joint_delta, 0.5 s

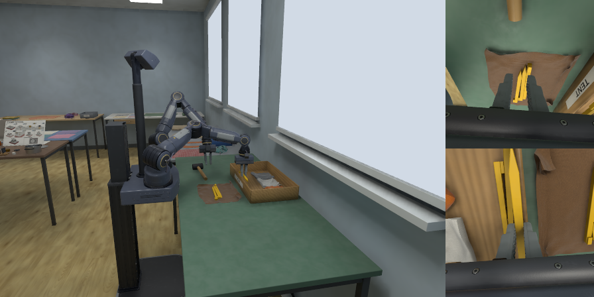R joints -49 88 -85 68 -113 -80 74, 577 -52 113, -1 0 -100, -100 1 1, 11. L joints 30 28 36 121 -23 38 -69, 382 136 140, 1 -39 -92, 100 1 0, 20. Torso joints 595. Base. Camera 144 -1588 688, 19 95 -25, 98 -19 0

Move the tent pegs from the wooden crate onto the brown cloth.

R603533502318510491587496 L501499501500501501499500 B500500500
